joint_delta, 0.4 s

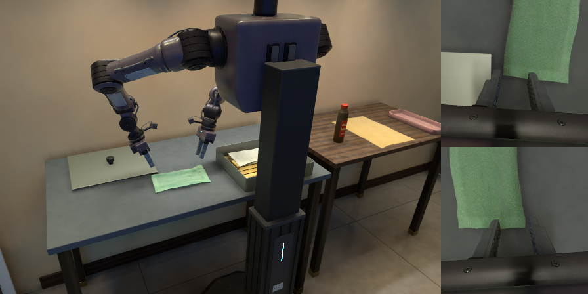R joints 55 12 -94 70 -53 -11 53, 409 72 903, -9 34 -94, 99 -6 -11, 38. L joints 60 54 -99 75 -53 13 17, 422 301 903, -13 -34 -93, -99 6 11, 35. Torso joints 945. Base. Camera -864 597 1630, 80 -40 -45, -43 -90 2

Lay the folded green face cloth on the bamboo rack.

R467432458380564526462500 L449431492420551501492500 B500500500
